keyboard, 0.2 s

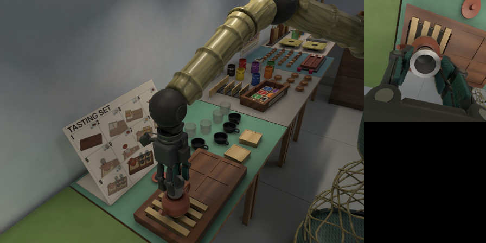R -46 542 525, 0 100 1, 58 0 82, 54. Camera 1460, -2 56 83, 100 4 0

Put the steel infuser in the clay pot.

> f4 x10
